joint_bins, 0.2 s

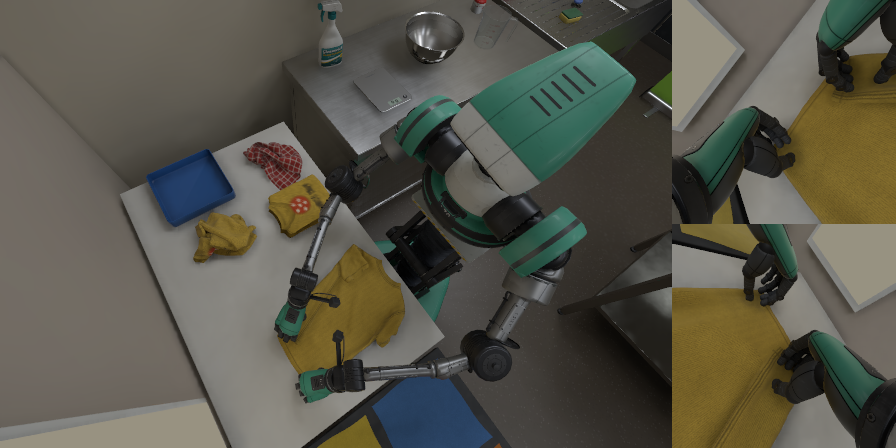R joints 54 14 -54 68 41 -57 7, 604 -3 838, 0 0 -100, 83 56 0, 23, tips 15 28 124, 21 66 125, 4 66 125, -12 66 121, -27 68 109. L joints 56 29 -57 68 50 -51 10, 638 148 835, 0 0 -100, -93 38 1, 14, tips 15 -32 124, 21 -61 125, 4 -62 125, -12 -58 122, -28 -60 109. Torso joints 292. Base. Camera 629 162 1916, -28 -34 -90, -83 55 5

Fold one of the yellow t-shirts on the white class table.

129 128 129 128 129 127 128 64 128 128 128 128 128 128 128 128 128 128 128 128 128 128 128 128 128 128 128 128 128 128 43 128 128 128 128 129 128 128 128 128 128 128 128 128 128 128 128 128 128 128
